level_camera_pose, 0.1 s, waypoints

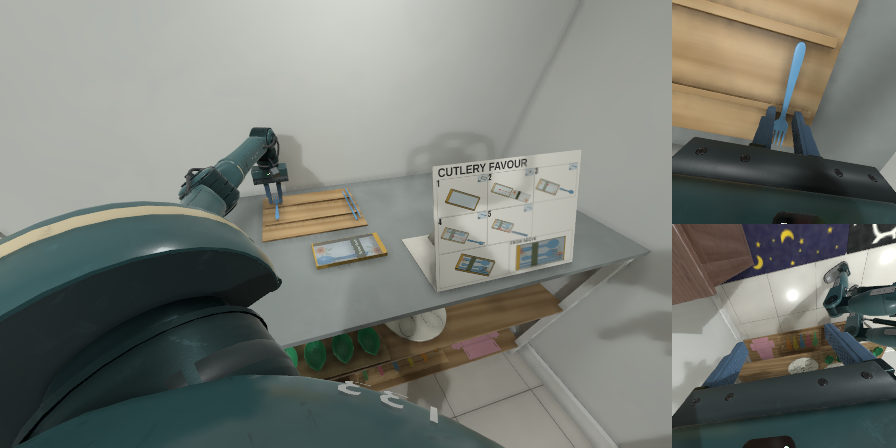R 521 319 -244, -5 98 17, -96 -1 -27, 107. L -214 442 663, 2 100 -5, -97 1 -24, 24. Base. Head 45 40. Camera 485, 0 64 77, 100 0 0
R630580189495598517404499473107 L447610416502600495403501476024 B500500500 E500500

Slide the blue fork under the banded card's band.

L447613416503600496403502476024 E497500
